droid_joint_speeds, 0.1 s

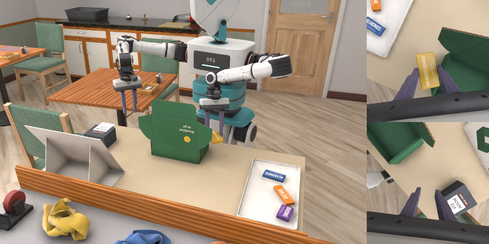R joints 107 52 -102 99 100 -90 -12, 471 -274 181, 0 0 -100, 84 -54 0, 40. L joints 110 32 -112 129 -97 82 -40, 377 150 126, 24 17 -95, 69 -72 5, 52. Torso joints 339. Base. Camera 1542 728 845, -75 -48 -45, -54 84 -1

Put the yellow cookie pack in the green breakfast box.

[0.00, 0.00, 0.00, 0.00, 0.00, 0.00, 0.00, 0.69, -0.12, -0.74, 0.23, -0.51, 0.12, -0.14, -0.50, 0.63, 0.002, 0.000, 0.000, 0.00]
